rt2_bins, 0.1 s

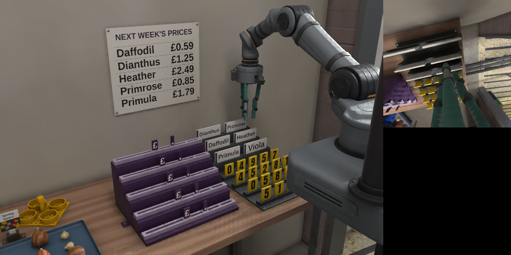R 650 -135 173, -1 2 -100, 51 -86 -2, 30. Base. Camera -351 717 623, 80 -48 -36, -52 -86 -2

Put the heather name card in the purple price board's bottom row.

0 130 128 120 128 128 128 196 128 128 128
